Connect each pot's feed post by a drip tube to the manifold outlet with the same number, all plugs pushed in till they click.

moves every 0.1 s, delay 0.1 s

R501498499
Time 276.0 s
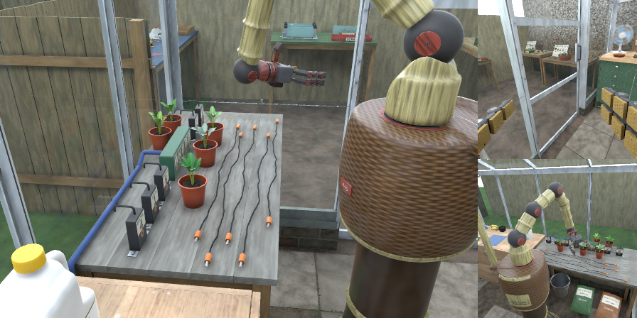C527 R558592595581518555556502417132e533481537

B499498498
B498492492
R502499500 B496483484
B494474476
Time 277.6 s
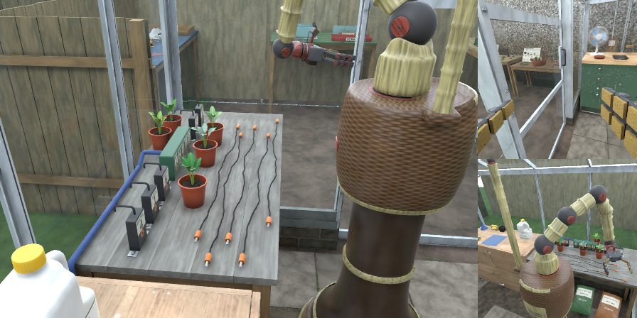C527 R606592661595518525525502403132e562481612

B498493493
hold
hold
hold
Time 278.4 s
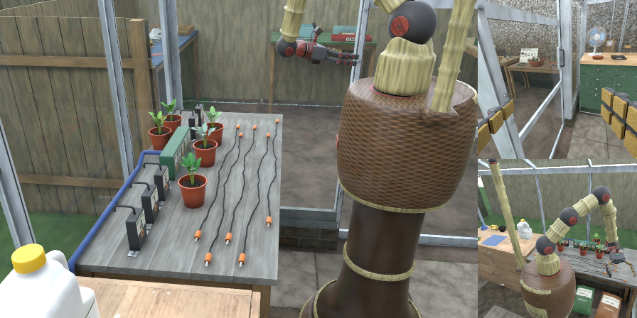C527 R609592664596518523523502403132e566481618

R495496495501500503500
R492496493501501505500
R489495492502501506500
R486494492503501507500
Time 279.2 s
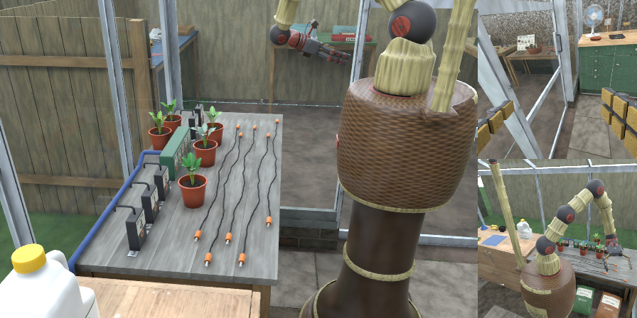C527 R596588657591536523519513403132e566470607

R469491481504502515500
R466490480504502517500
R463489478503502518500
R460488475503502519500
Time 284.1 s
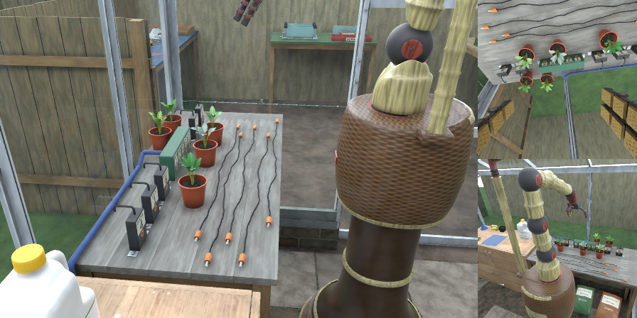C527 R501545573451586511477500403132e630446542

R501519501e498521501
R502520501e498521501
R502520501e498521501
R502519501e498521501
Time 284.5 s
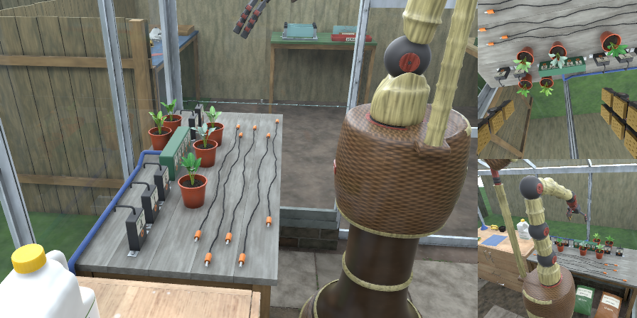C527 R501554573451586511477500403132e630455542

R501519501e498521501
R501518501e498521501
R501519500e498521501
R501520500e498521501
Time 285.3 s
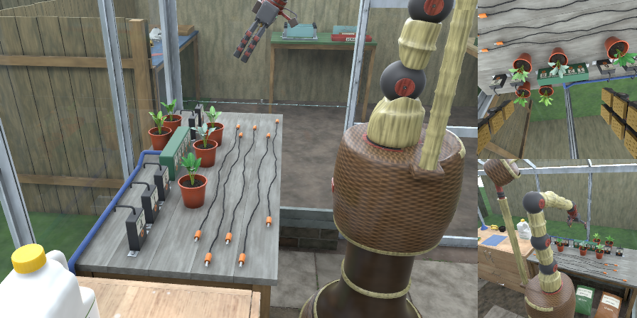C527 R501571573451586511477500403132e630473542

R501520501e497521501
R501520501e498521501
R502519501e499521500
R502520500e498521501
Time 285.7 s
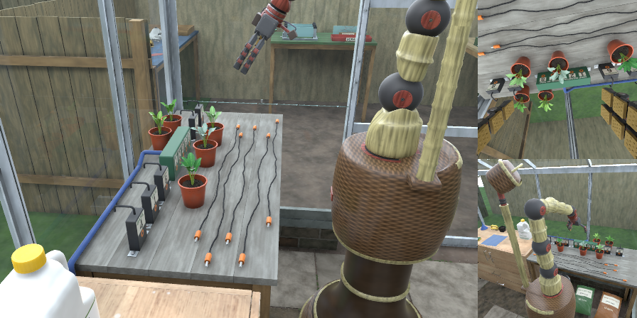C527 R501580573451586511477500403132e630482542

R502519500e498521501
R501518501e498521501
R501519501e498521501
R501521501e497521501
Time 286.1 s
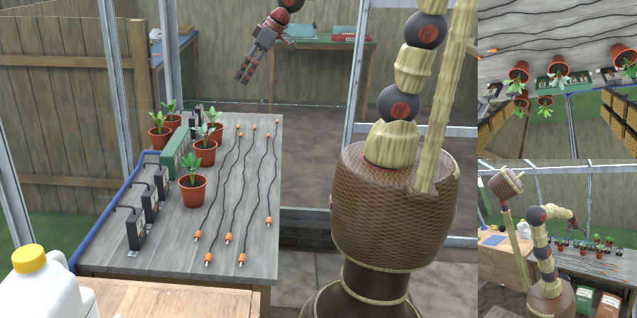C527 R501589573451586511477500403132e630491542

R501521501e497521501
R501520501e498521501
R502519500e499521500
R502518500e499521500
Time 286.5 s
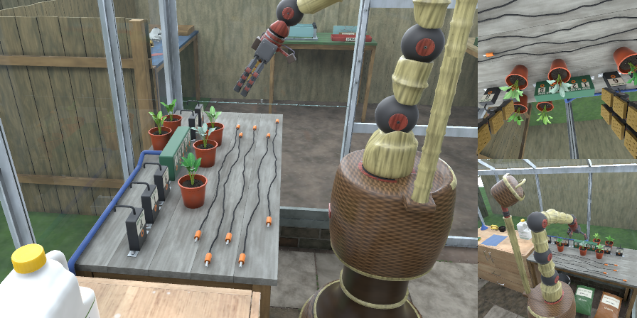C527 R501599573451586511477500403132e630502542

R501519500e498521501
R501519501e498521501
R501520501e498521501
R501519501e498521500
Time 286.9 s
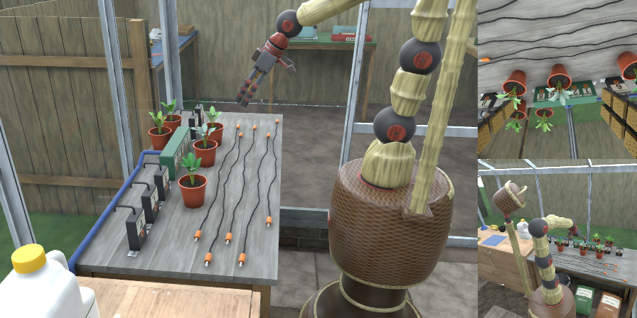C527 R501607573451586511477500403132e630509542

R501520501e498521501
R502519501e499521500
R502516500e500521500
R501512500e501520500
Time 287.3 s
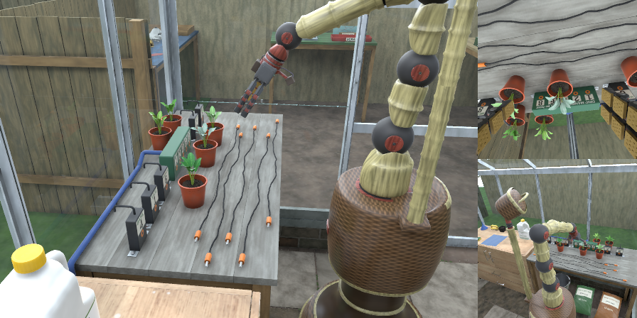C527 R502616573451586511477500403132e630518542

R501509500e499515500
R501506501e498508501
R501502501
hold
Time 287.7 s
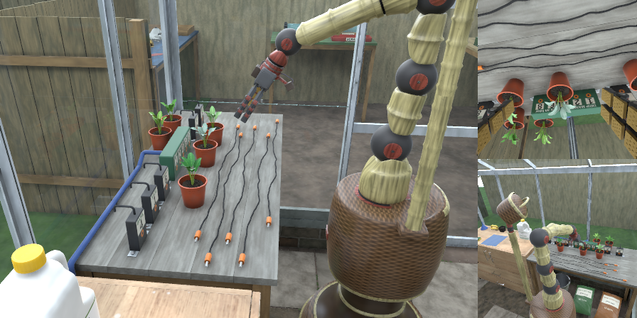C527 R501619573451586511477500403132e631524542

hold
hold
R492506502500500501480
R480514504501500502500
R468523506501499504500
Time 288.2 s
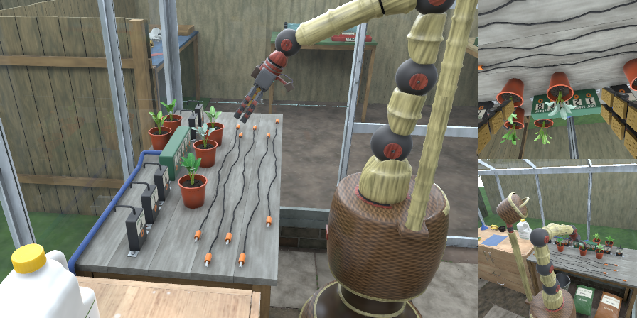C527 R499621574450586511477500403132e626524543

R462527507501499506500
R463529508502500507500
R467526507502500507500
R476521505501499505500
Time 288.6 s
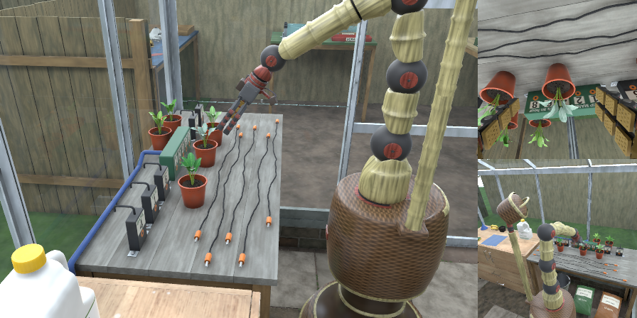C527 R485632576445583513478500402115e612524546

R485515504500500504500
R493508503
hold
hold
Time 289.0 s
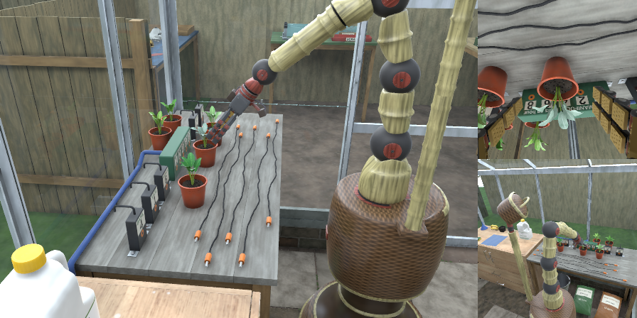C527 R477639577442580513478500402112e603526549

hold
hold
hold
R500499500
hold
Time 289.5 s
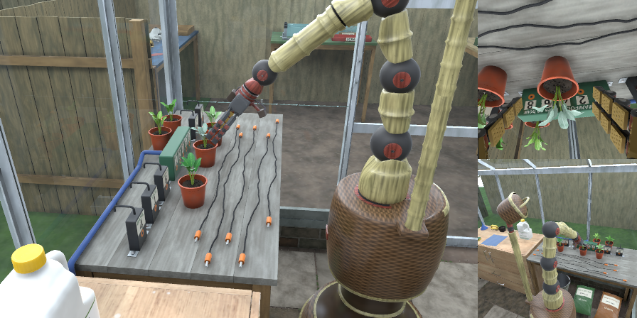C527 R477639577441580513478500402112e602526549

hold
hold
R493509502500499500494
R485520504
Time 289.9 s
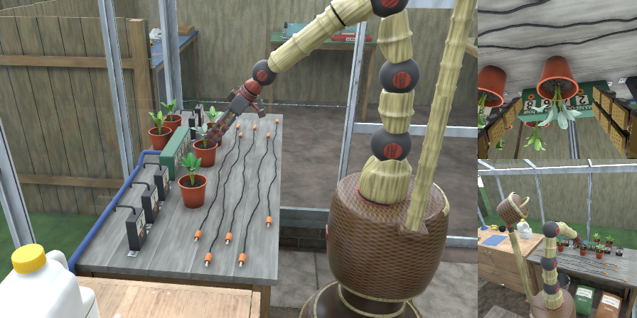C527 R477640577441580513478500402112e602526549

R478530506
R477531506
R482525505501500501493
R488517503501500501500
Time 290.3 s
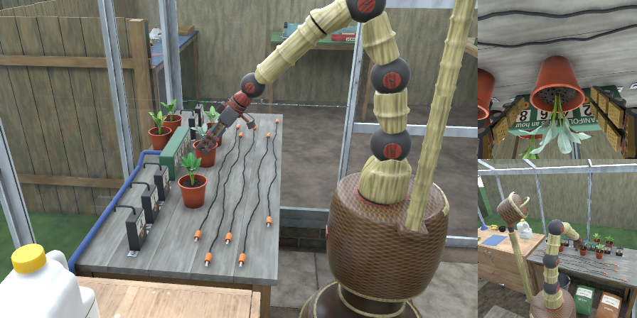C527 R467652580442580513479500402105e588530552

R495507501
R499501501
R501498501
R501499501500500500481
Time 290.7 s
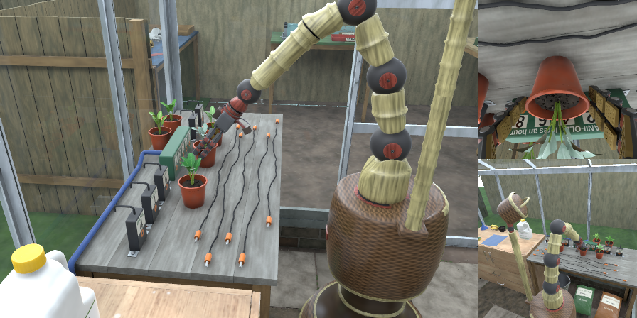C527 R465656580441580513479501402100e583532553

hold
hold
hold
hold
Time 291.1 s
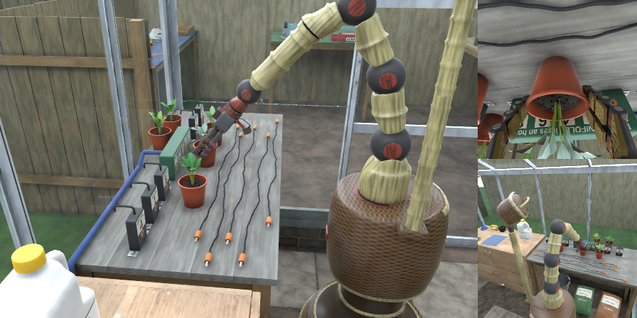C527 R464656580441580513479501402083e582532553

R502498500500500500497
hold
hold
hold
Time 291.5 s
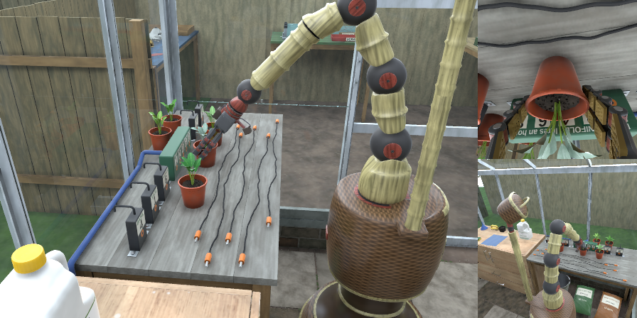C527 R465656580441580513479501402082e582532553

hold
hold
hold
R501497501
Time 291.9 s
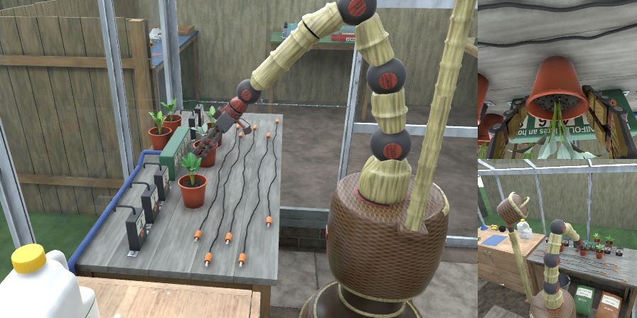C527 R465656580441580513479501402082e582532553

hold
hold
R504497504
R507496509
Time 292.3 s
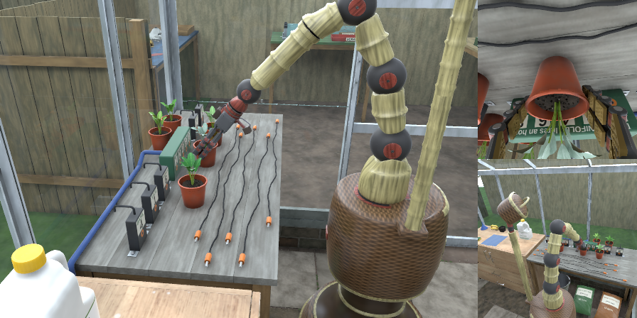C527 R465656580441580513479501402082e583532553

R512496514
R514497517
R516497519
R517498520
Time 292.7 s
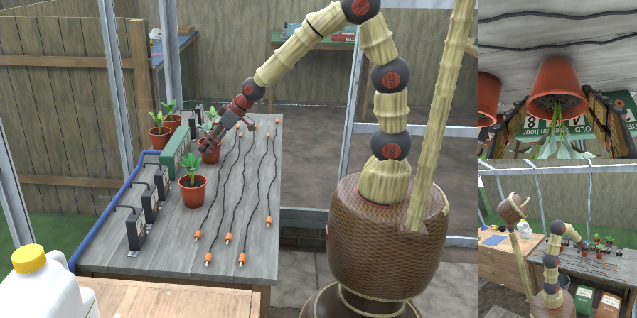C527 R470655587441580513479501402082e587531555

R516499519
R514499516
R511499513
R508499509
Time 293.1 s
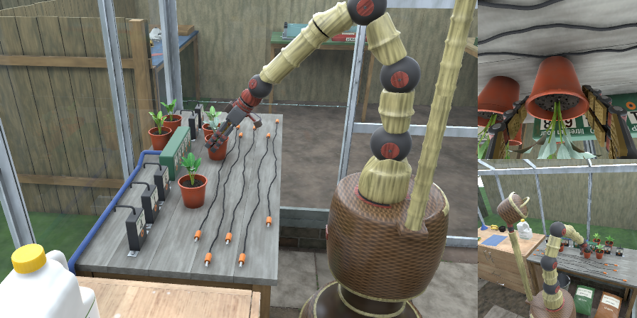C527 R475655593441580513479500402082e590532556

R505500505
R503501502
hold
hold
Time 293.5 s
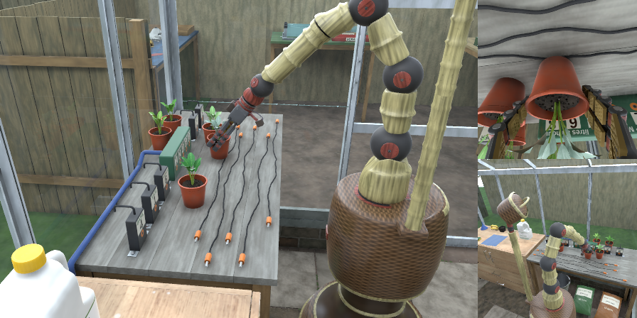C527 R476655595441580513479500402082e592533556

R499501502
R496501503
R494501503
R495501503
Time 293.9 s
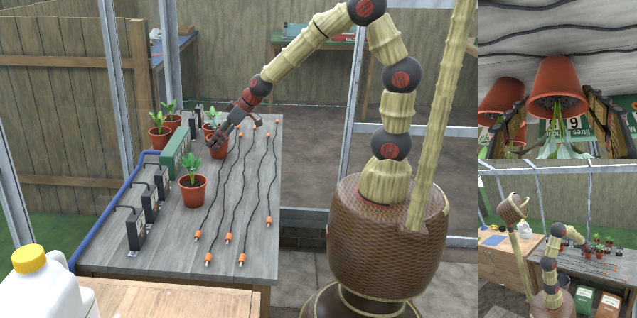C527 R475655595441580513479500402082e590533557

R497501502
R500503501
hold
hold
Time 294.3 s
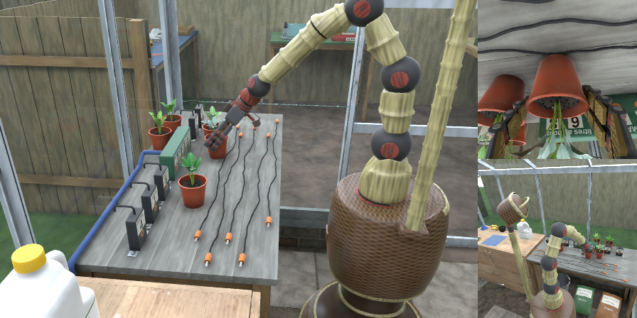C527 R473656596441580513479501402082e589533557

R501503500500500500520
hold
hold
hold
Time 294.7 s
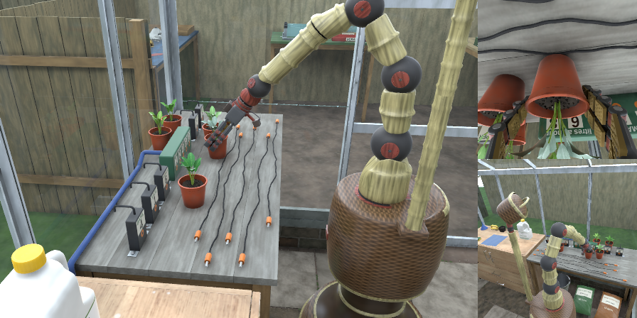C527 R473656596441580513479501402086e589534557

hold
hold
hold
hold
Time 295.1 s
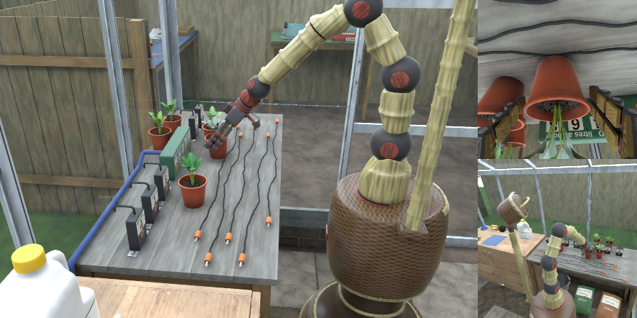C527 R473657596441580513479501402102e589534557

R502497500
R508489498
R516478497
R526466497
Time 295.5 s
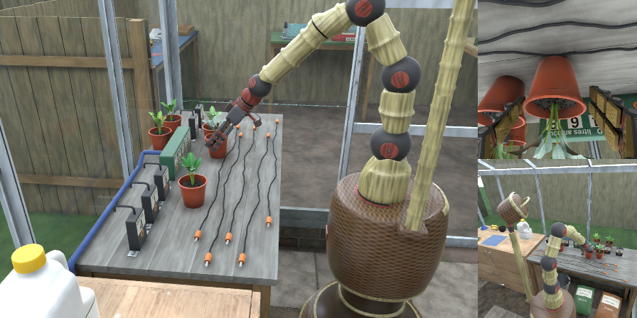C527 R476653595441580513479501402102e593532556

R533461499499501500460
R537460506497504498460
R539464514495508497460
R539470522493513496500
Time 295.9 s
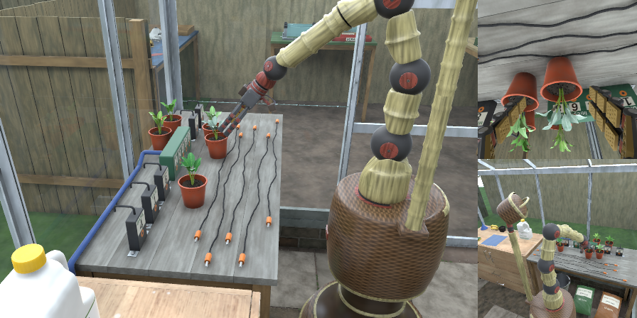C527 R489638596442580514475498403102e607527551

R538476526492516495500
R536479530493518494460
R535480532494519495460
R533482536494520497468
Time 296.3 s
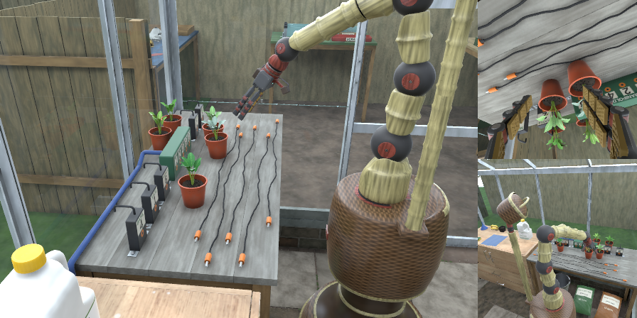C527 R504629607450585517454490412080e618525546

R531485539495520498500
R526488544495520498500
R521491547495520499500
R515494549495520500500
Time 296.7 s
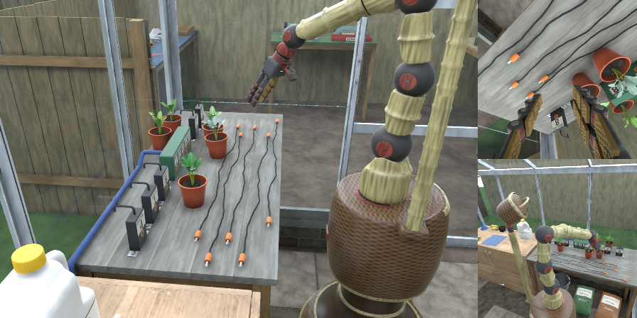C527 R516623624458588522431485429052e620524545

R511497550495520500500
R506501551495520500500
R502505550495520500500
R495512546495519500500
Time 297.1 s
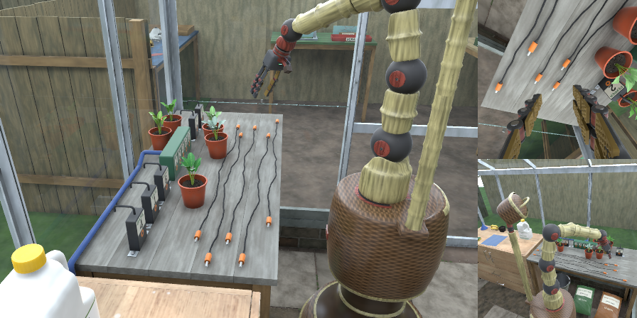C527 R520622645464590526414479453052e613525553

R488520538494518499500
R481526526492517497500
R477529516490517496500
R476529508490516495500
